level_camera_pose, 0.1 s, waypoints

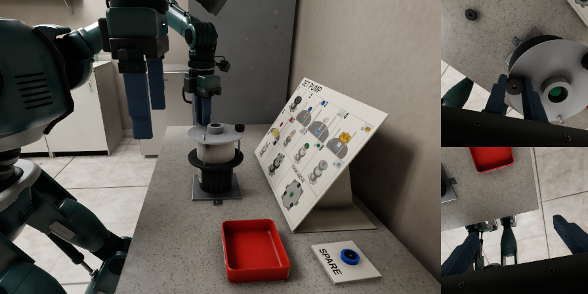R -91 100 345, 0 100 1, 7 1 -100, 110. L -46 221 700, 0 100 0, 54 0 -84, 23. Base. Camera 404, 0 40 92, 100 0 0
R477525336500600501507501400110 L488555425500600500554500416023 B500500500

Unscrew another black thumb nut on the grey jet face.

R477525336500600500507500400110 L489555425501600500596499471000
